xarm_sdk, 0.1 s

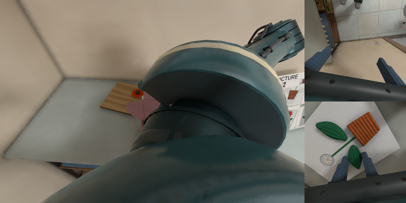R 43 -655 36, 0 -1 -100, 8 100 -1, 33. L 382 167 482, 0 0 -100, 0 100 0, 110. Base. Head -66 48. Camera 62 -72 624, 27 -61 -74, -91 -41 0
right.set_servo_cartesian([43.2, -655.3, 35.7, -179.6, 0.2, 175.3])
right.set_gripper_position(254)
left.set_servo_cartesian([381.7, 167.3, 482.0, -180.0, 0.0, -179.9])
left.set_gripper_position(850)
base.move(0.0, 0.0, 0.0)
head.move(-65.9, 48.0)

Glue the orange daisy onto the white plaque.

right.set_servo_cartesian([52.8, -653.4, 53.8, -179.6, 0.2, 176.8])
left.set_servo_cartesian([381.6, 167.8, 481.9, -179.9, 0.0, -179.9])
base.move(-0.1, 0.2, 0.0)
head.move(-65.8, 47.9)
